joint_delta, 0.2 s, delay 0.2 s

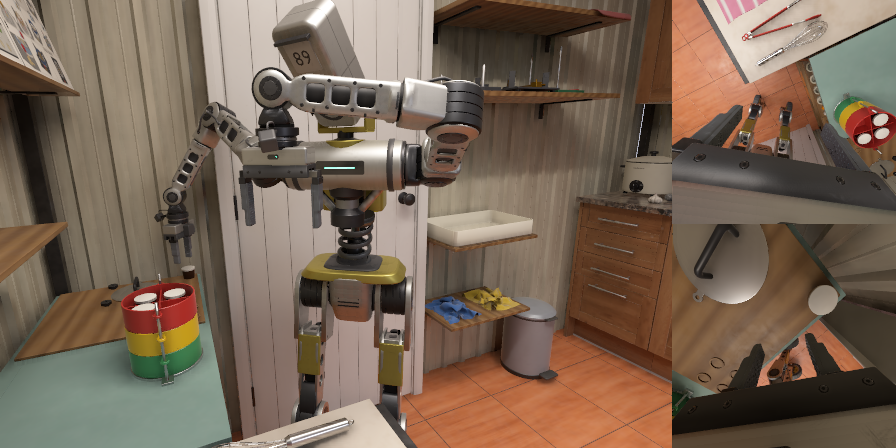R joints 47 137 -119 101 130 -33 18, -57 -594 113, 0 1 -100, -100 -7 0, 58. L joints 111 8 -87 85 -70 97 -101, 403 -31 364, 0 0 -100, 0 -100 0, 110. Torso joints 471. Base. Camera 983 212 503, -94 -24 -23, -24 97 -3

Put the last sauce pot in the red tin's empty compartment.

R641471364331550469481500 B500500500
